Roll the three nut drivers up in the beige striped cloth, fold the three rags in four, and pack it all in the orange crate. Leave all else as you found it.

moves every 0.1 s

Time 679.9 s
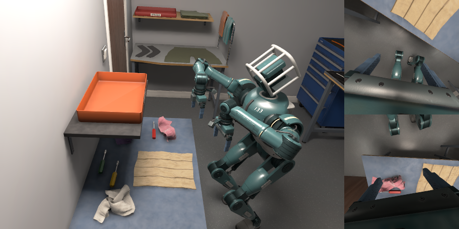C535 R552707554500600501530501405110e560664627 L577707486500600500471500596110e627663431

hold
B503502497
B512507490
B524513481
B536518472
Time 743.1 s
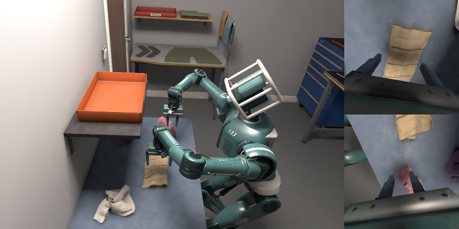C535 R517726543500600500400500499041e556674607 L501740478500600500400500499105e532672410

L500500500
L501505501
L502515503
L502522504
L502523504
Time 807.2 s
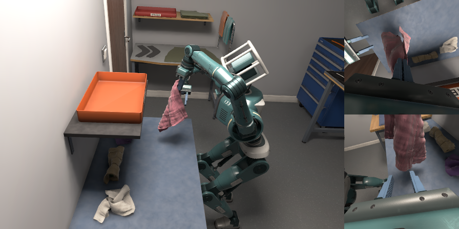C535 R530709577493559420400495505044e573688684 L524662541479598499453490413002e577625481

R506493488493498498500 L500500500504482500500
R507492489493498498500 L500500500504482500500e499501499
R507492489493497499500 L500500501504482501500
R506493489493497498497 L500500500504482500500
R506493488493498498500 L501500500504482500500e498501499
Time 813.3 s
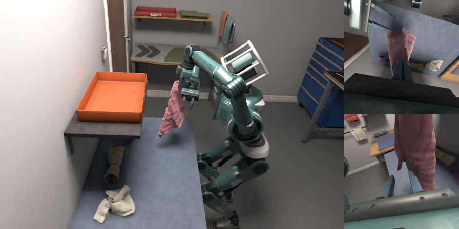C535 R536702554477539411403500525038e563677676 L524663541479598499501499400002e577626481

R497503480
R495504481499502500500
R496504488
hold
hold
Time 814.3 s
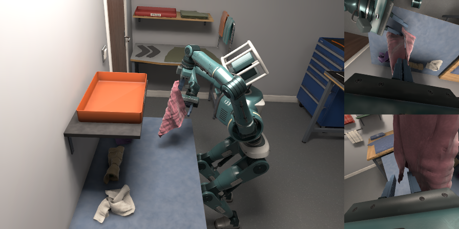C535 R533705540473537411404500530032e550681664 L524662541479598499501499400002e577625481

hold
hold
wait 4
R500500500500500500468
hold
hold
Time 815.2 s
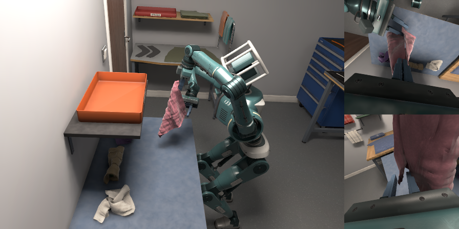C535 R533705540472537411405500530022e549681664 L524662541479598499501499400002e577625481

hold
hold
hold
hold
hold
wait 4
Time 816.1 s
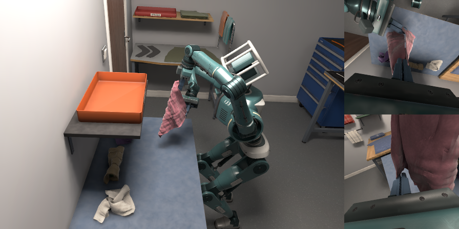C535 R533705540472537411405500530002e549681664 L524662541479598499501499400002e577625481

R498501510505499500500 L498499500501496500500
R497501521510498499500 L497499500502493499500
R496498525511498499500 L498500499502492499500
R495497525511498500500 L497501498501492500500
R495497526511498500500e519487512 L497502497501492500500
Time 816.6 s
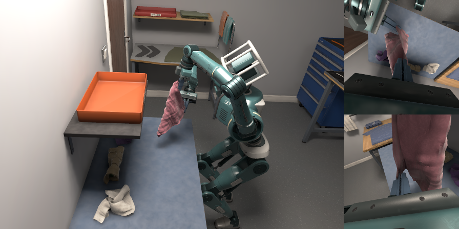C535 R531705550475551417404496526002e558669669 L523663540480598499512502401002e577625481

R496496528511497500500e518494513 L498503496501492499500
R496494528511497500500 L499505495501492499500e497503495
R495493527511497499500 L499507494502492499500e495505492
R495491527512497499500 L499509495502492499500e495505492
R495489527512497500500 L499510496501492500500e496504494
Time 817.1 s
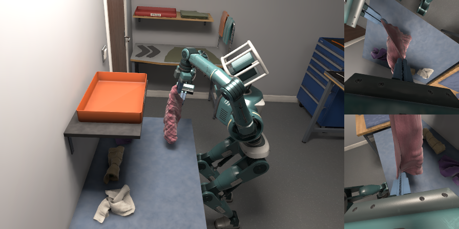C535 R528701565480567429402492520002e566667675 L522666538483599500527505404002e575627479

R495488526511497500500 L499511496500492500500
R494488525511498500500 L499512497500492499500
R493487524512498500500 L499513498501492499500
R493487523512498500500 L499513499501492500500
R493487522512498500500 L499512500500492500500
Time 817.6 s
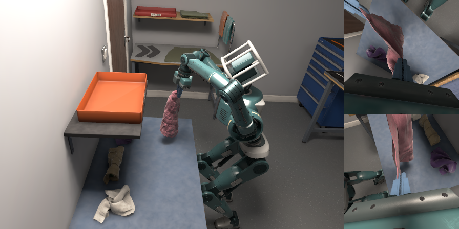C535 R525693578483580443401489513002e568664675 L522674539484599501541508409002e574628477

R494487521512498499500 L499512502499492499500
R494488519512498499500 L499512503499492499500
R493489518512498500500 L499512503499492499500
R493489518512498501500 L499512504499491499500
R494490516511498500500 L499510505499492499500
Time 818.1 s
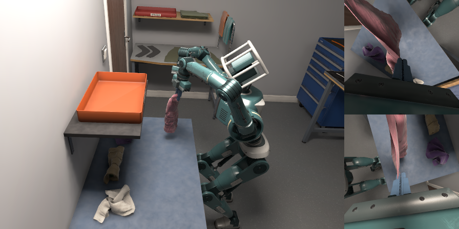C535 R522686587487591460401488505002e566658670 L522680542486599501554509417002e572628480

R495493510507499500500 L499506503499495500500
L499503498499498500500
hold
hold
hold
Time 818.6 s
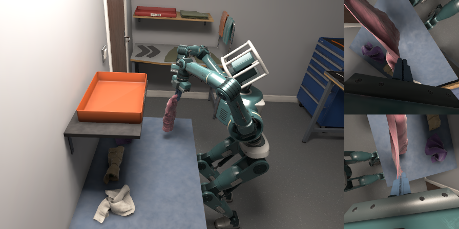C535 R522684589488593466401488503002e566656669 L522681544486599501558509419002e572628481

hold
hold
hold
hold
hold
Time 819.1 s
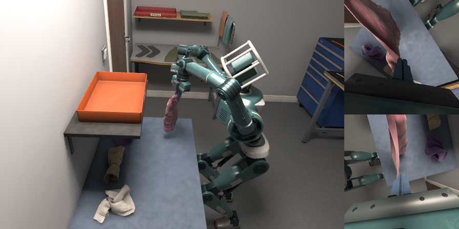C535 R522684589488593466401488503002e566656669 L522681544486599501558509419002e572628481

hold
hold
hold
hold
hold
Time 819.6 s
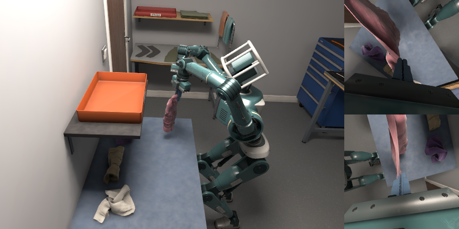C535 R522684589488593466401488503002e566656669 L522681544486599501558509419002e572628481

hold
hold
hold
hold
hold
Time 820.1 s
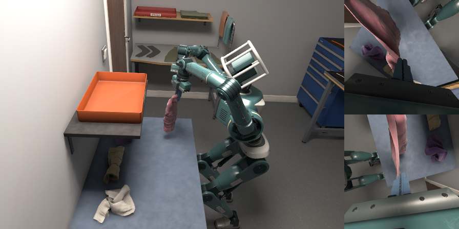C535 R522684589488593466401488503002e566656669 L522681544486599501558509419002e572628481

hold
hold
hold
hold
hold
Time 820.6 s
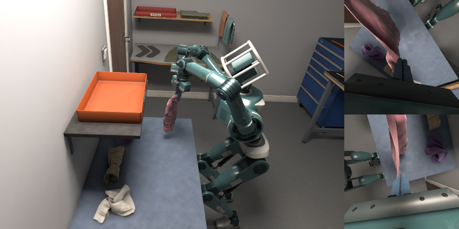C535 R522684589488593466401488503002e566656669 L522681544486599501558509419002e572628481

hold
hold
hold
L499501498
R498500501
R498500500 L500501499
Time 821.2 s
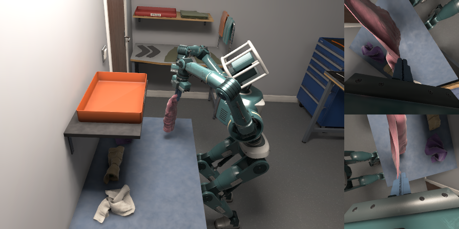C535 R521684589488593466401488503002e566656668 L522681544486599501558509419002e572628482

R499500499 L500501499
hold
L500500499
hold
hold
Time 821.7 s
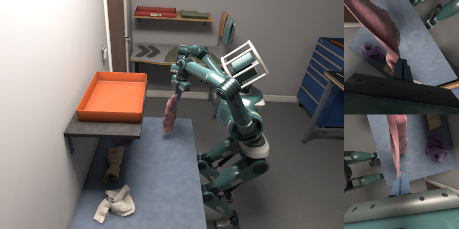C535 R522684588488593466401488503002e565656668 L522681544486599501558509419002e572628482

hold
hold
hold
hold
hold
hold
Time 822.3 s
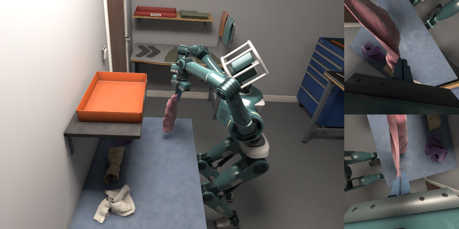C535 R522684588488593466401488503002e565656668 L522681544486599501558509419002e572628482

hold
hold
L500501498500493499500
L500501498501485499500e497502500
L500500499501483499500
L500500499501483499500
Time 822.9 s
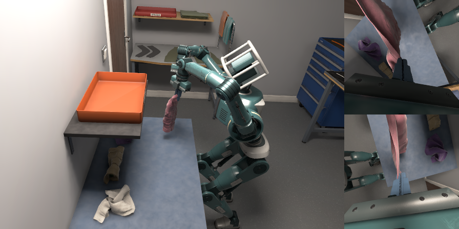C535 R522684588488593466401488503002e565656668 L522682544487599500571509431002e571628482

L500500499501482499500e499500502
L500500499501482499500e495503499
L500501499501482499500
L500501499501482499500
L500500499502482499500
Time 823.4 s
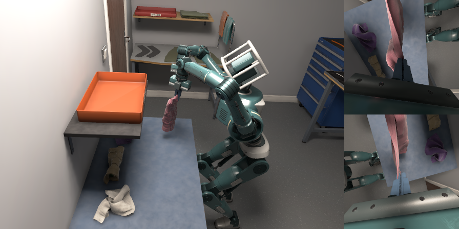C535 R522684588488593466401488503002e565656668 L521682544489599499590509459002e571628483

L500500499502482499500e500500500
L500500499501482499500e496503499
L500500499501483499500
L500500500502483499500
L500500500502482500500
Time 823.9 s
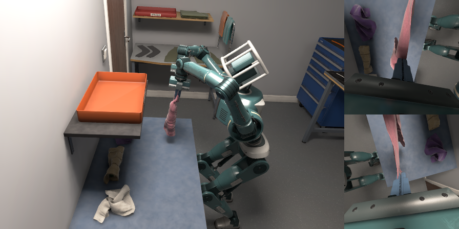C535 R521684588487593466401488503002e565656668 L521682544491600499599509488002e570628484

L500500500502483500500
L500500500502483499500
L500500500502482499500
L500500500502484499500
L500500500501491500500
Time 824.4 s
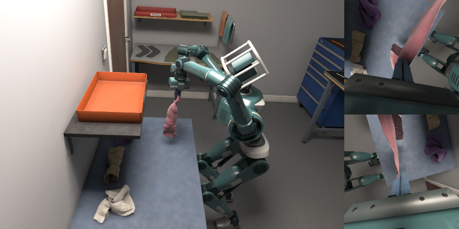C535 R521684588487593466401488503002e565656668 L521682544493600500597507524002e572626486

L500500500500497500500
hold
hold
hold
hold
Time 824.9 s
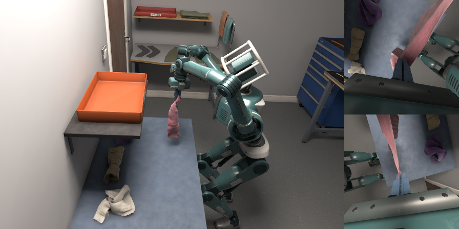C535 R521684588487593466401488503002e565656668 L521682544493600500596507527002e573626486

hold
hold
hold
hold
hold
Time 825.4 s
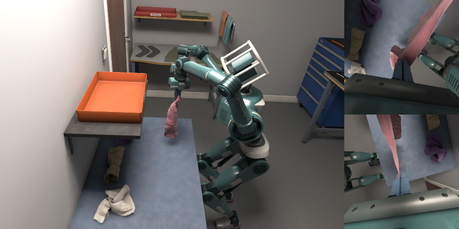C535 R521684588487593466401488503002e565656668 L521682544493600500596507527002e573626486

hold
hold
hold
hold
hold
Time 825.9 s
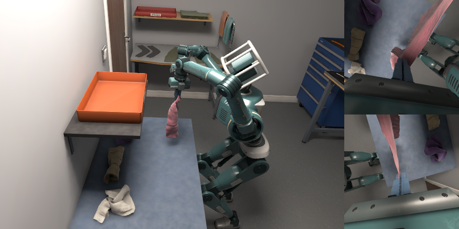C535 R521684588487593466401488503002e565656668 L521682544493600500596507527002e573626486

hold
hold
hold
hold
hold
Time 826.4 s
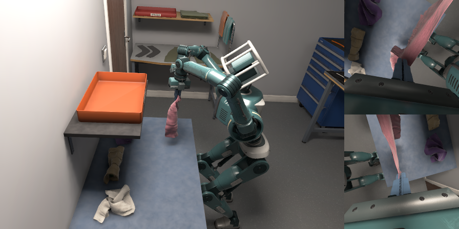C535 R521684588487593466401488503002e565656668 L521682544493600500596507527002e573626486

hold
hold
hold
hold
hold
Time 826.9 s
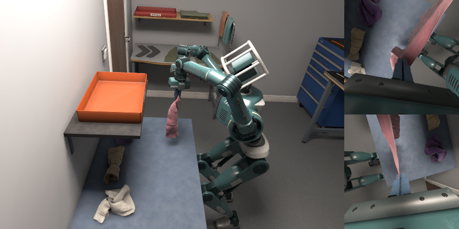C535 R521684588487593466401488503002e565656668 L521682544493600500596507527002e573626486

hold
hold
hold
hold
hold
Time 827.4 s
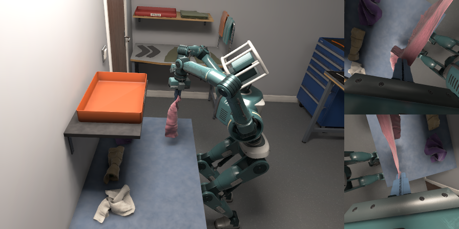C535 R521684588487593466401488503002e565656668 L521682544493600500596507527002e573626486

hold
hold
hold
hold
hold
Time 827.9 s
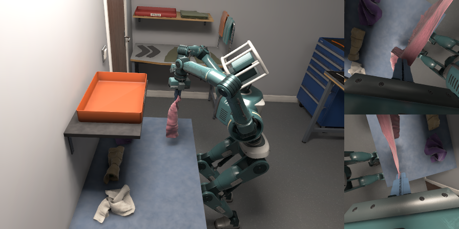C535 R521684588487593466401488503002e565656668 L521682544493600500596507527002e573626486

hold
hold
hold
hold
R508502487500500499500e498493493 L509502486500501499500
